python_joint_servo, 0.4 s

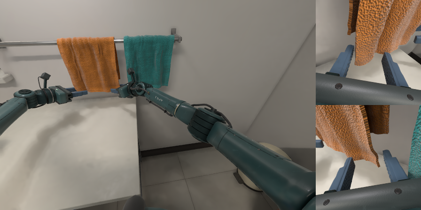R joints 71 -4 -63 35 -92 18 -34, 740 111 912, 68 68 -28, 71 -71 0, 52. L joints 70 35 -60 34 138 -50 -81, 740 295 912, 69 -67 -28, -70 -71 -1, 52. Torso joints 305. Base. Camera 115 -14 1247, 79 -12 -60, -15 -99 0
right.servo_j([1.231, -0.074, -1.103, 0.613, -1.599, 0.321, -0.588])
right.gripper.move(0.052)
left.servo_j([1.219, 0.613, -1.047, 0.595, 2.410, -0.865, -1.421])
left.gripper.move(0.052)
torso.move(0.305)
base.move(0.000, 0.000, 0.000)

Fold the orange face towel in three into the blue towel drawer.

right.servo_j([1.231, -0.088, -1.089, 0.590, -1.581, 0.324, -0.622])
right.gripper.move(0.000)
left.gripper.move(0.000)
